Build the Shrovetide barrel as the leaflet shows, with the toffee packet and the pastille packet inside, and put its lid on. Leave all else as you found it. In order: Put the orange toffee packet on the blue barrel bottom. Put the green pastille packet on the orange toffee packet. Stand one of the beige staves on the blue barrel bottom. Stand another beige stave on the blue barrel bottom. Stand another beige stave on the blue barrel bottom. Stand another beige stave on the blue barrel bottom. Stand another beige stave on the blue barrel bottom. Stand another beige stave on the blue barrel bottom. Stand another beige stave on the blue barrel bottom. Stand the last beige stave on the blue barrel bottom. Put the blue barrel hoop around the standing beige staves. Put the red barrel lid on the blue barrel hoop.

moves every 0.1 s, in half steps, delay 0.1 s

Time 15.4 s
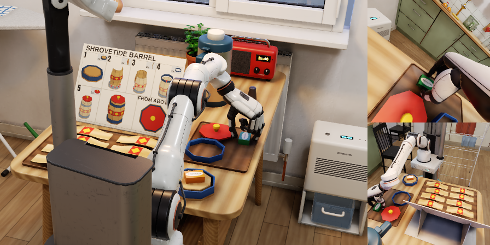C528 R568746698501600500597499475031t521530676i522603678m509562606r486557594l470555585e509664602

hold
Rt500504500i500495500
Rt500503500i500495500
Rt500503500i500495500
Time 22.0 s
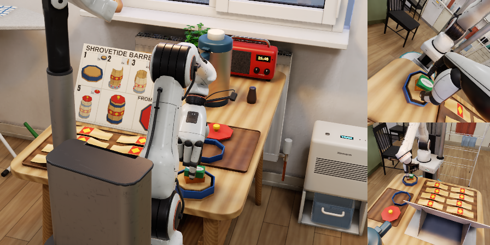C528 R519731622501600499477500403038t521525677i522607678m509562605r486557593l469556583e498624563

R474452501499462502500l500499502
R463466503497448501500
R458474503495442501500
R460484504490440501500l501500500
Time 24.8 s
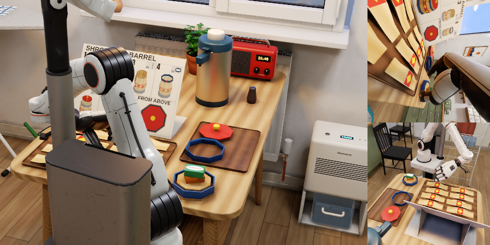C528 R459731636570566474540494592038t521525677i522607678m509562605r486557594l470555585e460627557

R487542502493482500500
R498538499
R501518498
hold
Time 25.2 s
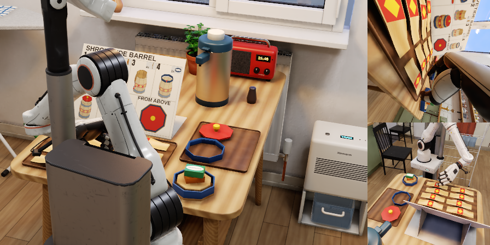C528 R456739636574563479528499596038t521525677i522607678m509562605r486557594l470555585e457628559

R503498499
hold
hold
R503514499
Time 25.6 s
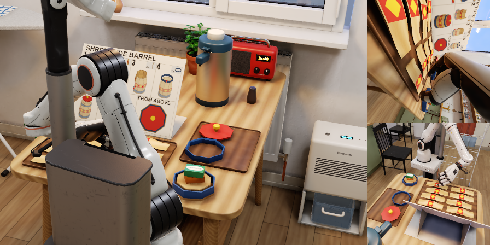C528 R456739636574564479528499596038t521525677i522607678m509562605r486557594l470555585e458628559

R503528499503500499500
R504530498i499501500
R501522498
R501512498
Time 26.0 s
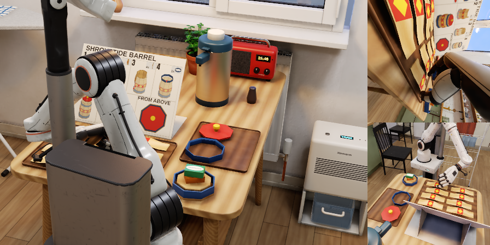C528 R456744636574564480528497596038t521525677i521607678m509562605r486557594l470555585e455630561

R501506498
R500502493
R497500486
R496498484
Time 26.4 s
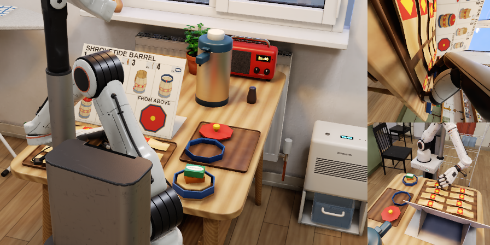C528 R456746636574564480528497596038t521525677i521608678m509562605r486557594l470555585e455630561

R498498485
R500500493
R502502501
R502504504
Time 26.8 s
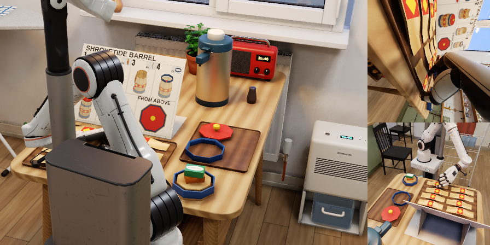C528 R455746633574564480528497596038t521525677i521608678m509562605r486557594l470555585e455630560

R502506501
hold
R501502498
hold
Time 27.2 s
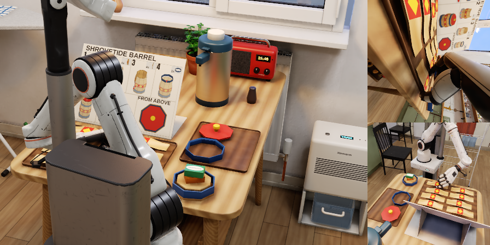C528 R455747634574564480528497596038t521525677i521608678m509562605r486557594l470555585e454630561

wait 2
Rt500503500i500497500
Rt500506500i500494500
hold
Rt500505500i500494500
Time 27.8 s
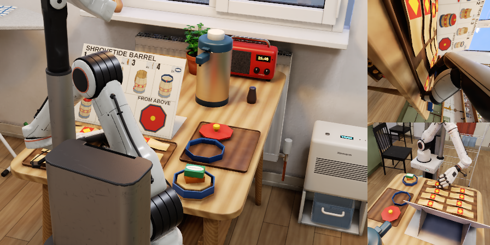C528 R455747634574564480528497596032t521529677i521604678m509562605r486557594l470555585e454630561

Rt500503499i500496499
Rt501508499i501491499m500500497r500500497l500501497
Rt501513497i502487497m500500495r500500496l501500496
Rt501514498i502486498r500500496l501501496
Rt501515497i501486497m500500495r500500496l501501496
Rm500500496r500500496
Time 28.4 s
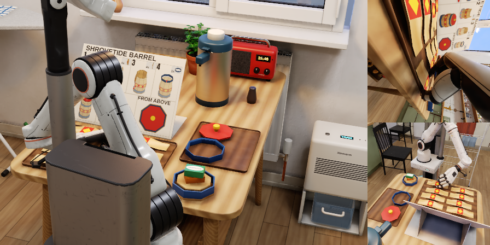C528 R455747634574564480528497596031t521530676i522603678m509562600r486557590l470556581e454630561

Rm500500496r500501496l500501497
Rt501514498m500500496r500501496l500501497
Rm500500496r500501496l500501497
Rm500500496r500501496l500501497
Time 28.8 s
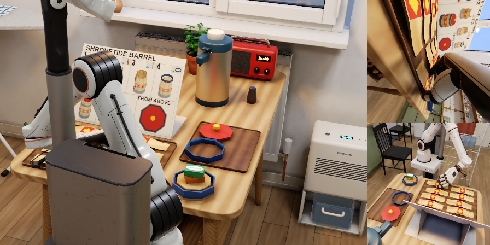C528 R455747634574564480528497596031t522530676i521602678m509562595r486558585l470558576e454630561

Rm500501496r500501496l500501497
R503494499
R504472500499502502500m500502498r499502498l500501498
R509446501496504507500
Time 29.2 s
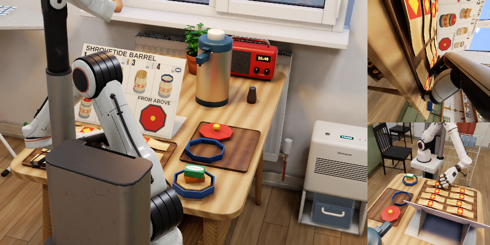C528 R455746634574564480528498596031t522530677i521602678m509563590r486559581l469559573e455630560

R524422503487510522500
R545412504477518538500
R558408505476520548500
R562410502477518554500
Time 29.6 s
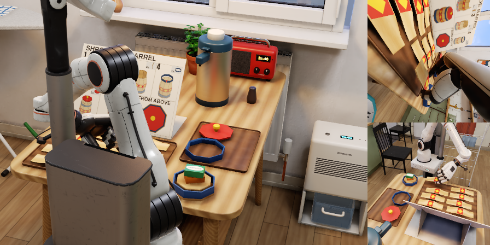C528 R461730634558574465536515592032t522530677i521602678m509564590r486560580l469560572e472621551

R566416500480514556500
R571422498485512556500
R576430494490510555500
R577436493496508553500
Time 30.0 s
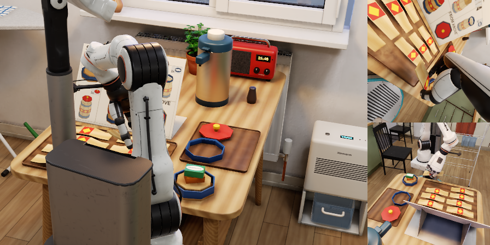C528 R474714633520584450532543584032t522530677i521602678m509564590r486560580l469560572e486616539

R581444490500506551500
R583452490506504548500
R584460488510504546500
R589466484514504543500
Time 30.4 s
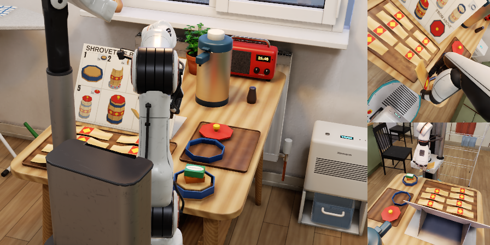C528 R490702631484586451516551584032t522530677i521602678m509564590r486560580l469560572e490615531

R592472483519504542500
R596478481525504536500
R600482478530504532500
R604490474533506531500
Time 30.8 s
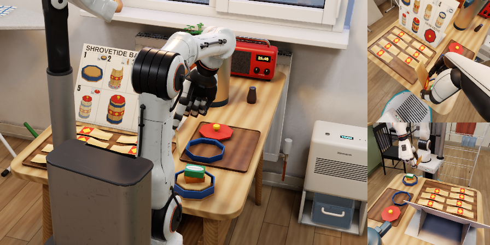C528 R509697628458584465504540591032t522530677i521602678m509564590r486560580l469560572e491615529

R611504471537508527500
R609522470538512523500
R603542469535512516500
R588560471528512512500
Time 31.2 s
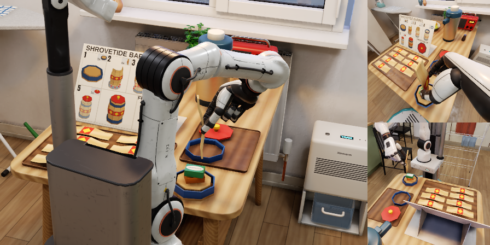C528 R531698624440580492505513599032t522530677i521602678m509564590r486560580l469560572e498616532

R567574475519512507500
R537574481512508503500
R496556491506504501500t500515498m500500499r500501499
R476534497501502498500
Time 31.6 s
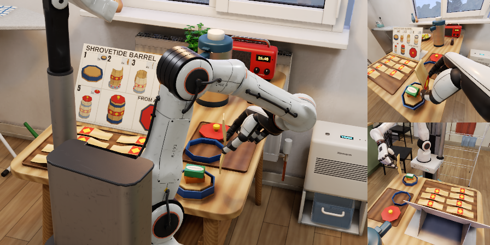C528 R544712620436576509512499599032t522530677i521602678m509564590r486560580l469560572e506617535

R479516499
hold
hold
hold
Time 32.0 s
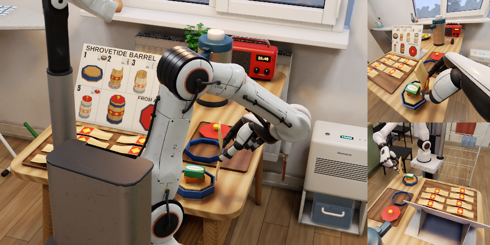C528 R541716620436577509512499599032t521530677i521602678m509564589r486561579l469560572e505617535

hold
hold
R497500501
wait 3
R498500499501500503500
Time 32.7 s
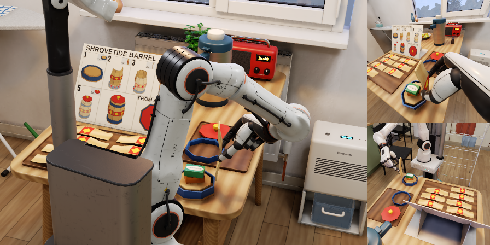C528 R540716620436577509512499599032t521530677i521602678m509564589r486561579l469560572e505617535

R498504496500498504500
R496508495499498506500
R495508497499500506500
R492506498
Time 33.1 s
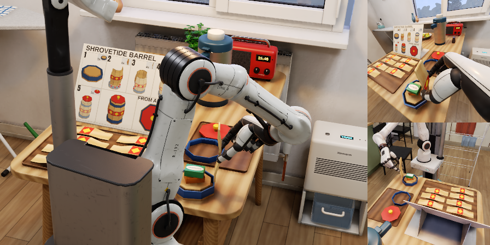C528 R539717620433574508512500599032t521530677i521602678m509564589r486561579l469560572e507618536

R491504499
R493506500
R496506500
R497506501
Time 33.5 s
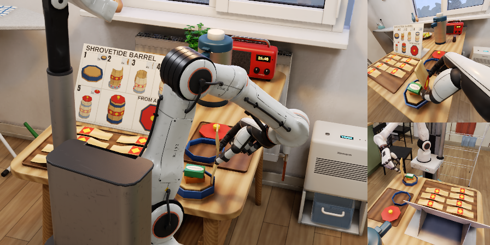C528 R538719620433574508512500599032t521530677i521602678m509564589r486561579l469560572e507618536

R498504499
R498504499
R501504498
R500504500
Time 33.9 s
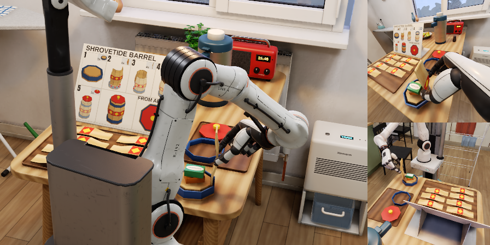C528 R538720620433574508512500599032t521530677i521602678m509564589r486561579l469560572e508618537

R500504500
R498506499
R499506497
R499506497
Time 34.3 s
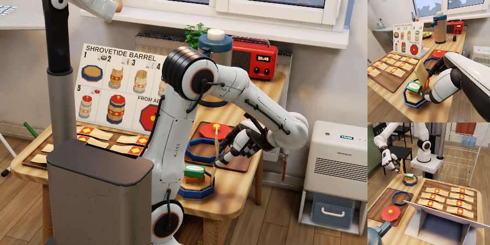C528 R538721620433574508512500599032t521530677i521602678m509564589r486561579l469560572e508618537

R500504500
R500504500
R498506499
R498508499
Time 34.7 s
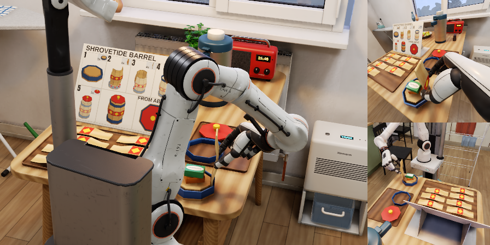C528 R538723620433574508512500599032t521530677i521602678m509564589r486561579l469560572e509618538

R498508499
R500506500
R501504498
hold
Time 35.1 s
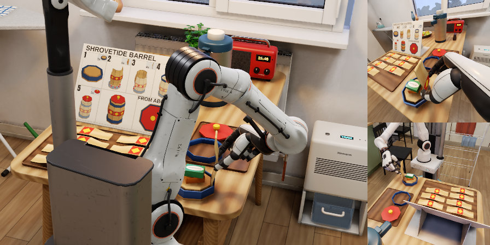C528 R538724620433574508512500599032t521530677i521602678m509564589r486561579l469560572e510619538

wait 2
R498502499t501508498i501493499
R498504499t500501500i500499500
R500506500t500499500i500501500
R505502499t500498500i500501500
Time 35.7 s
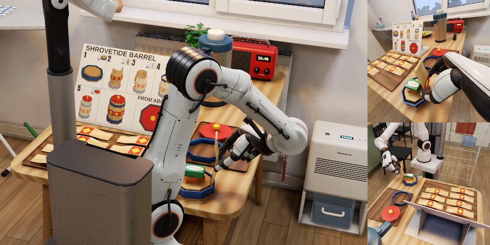C528 R538725620433574508512500599033t521529677i521603678m509564589r486561579l469560572e510619538

R524492496t500498500i500502500
R541476490501504498500t500498500i500502500
R541448475510514492500t500497500i500503500m500499504r500499502l500499502
R527422460515524486500m500498509r500495505l501496504
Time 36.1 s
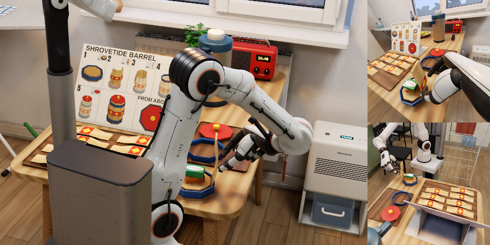C528 R544722619434574510514499599037t520527677i521606678m509564589r486561579l469560572e509618536

R507410453515528483500t501499500m500497511r500497509l500498506
R489408456513526482500m500499510r500499505l502497505
R466410468509512485500m500500507r500500504l501499507
R443418482500498488500m500501505r500500503l501499506
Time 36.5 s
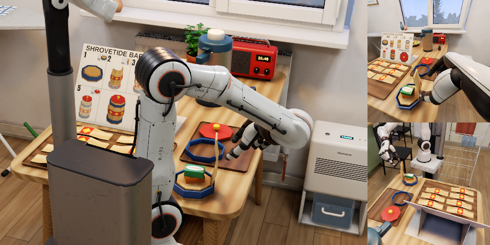C528 R545703610448580531532484593038t521525677i521607678m509561601r486558587l469556578e483616523

R422434505486484492500l500501504
R408452524478474494500r500500503l501500502
R407470537472470492500m500500501r500500503l501500501
R407480542471470490500r500500503
